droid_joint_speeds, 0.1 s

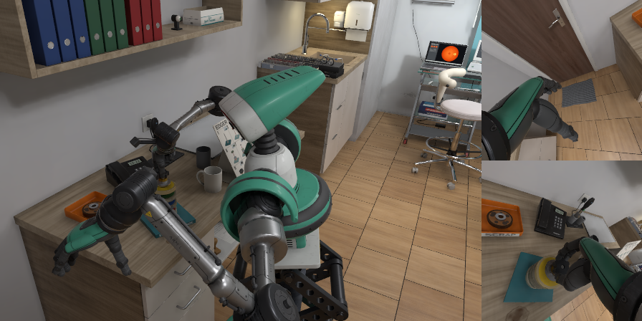R joints 120 43 -99 120 -103 112 -47, 461 -169 215, 0 1 -100, 48 -88 -1, 26, tips 12 28 123, 26 65 124, 6 73 125, -10 41 57, -22 41 52. L joints -48 74 105 113 95 -98 8, 356 481 372, 0 0 -100, -100 0 0, 96, tips 15 12 123, 21 -106 124, 4 -106 125, -13 -107 122, -28 -104 102. Torso joints 191. Base. Camera 4 1020 914, 12 -88 -46, -99 -15 3

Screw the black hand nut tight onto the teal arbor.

[0.01, -0.01, 0.00, 0.00, 0.01, 0.00, 0.01, 0.89, 0.010, 0.006, 0.000, 0.000, 0.000, 0.000, 0.000, 0.000, 0.000, 0.000, 0.000, 0.000, -0.004, 0.009, -0.009, 0.00, -0.01, 0.00, 0.00, 0.00, 0.00, -0.01, 0.00, 0.000, 0.000, 0.000, 0.000, 0.000, 0.000, 0.000, 0.000, 0.000, 0.000, 0.000, 0.000, 0.000, 0.000, 0.000, 0.000, 0.000, 0.000, 0.00]
